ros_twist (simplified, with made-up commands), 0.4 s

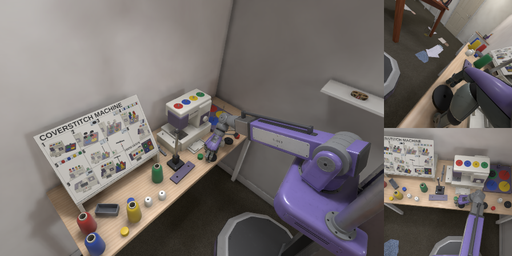R 524 -32 19, 0 0 -100, -1 100 0, 73, tips 15 3 122, 24 91 123, 6 92 123, -8 31 78, -18 32 70. Base. Camera 203 705 921, 41 -63 -66, -79 -61 8

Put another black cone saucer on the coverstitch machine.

twist: {linear: {x: 0.000, y: 0.001, z: -0.009}, angular: {x: 0.00, y: 0.00, z: 0.00}}
gripper: {position: 0.058}
thumb: {thumb_x: 0.000, thumb_y: 0.009, thumb_z: 0.000}
index: {index_x: 0.000, index_y: -0.015, index_z: 0.001}
middle: {middle_x: 0.000, middle_y: -0.021, middle_z: 0.000}
ring: {ring_x: 0.000, ring_y: 0.000, ring_z: 0.000}
little: {little_x: 0.000, little_y: 0.000, little_z: 0.000}
cmd_vel: {linear: {x: 0.000, y: 0.000}, angular: {z: 0.000}}
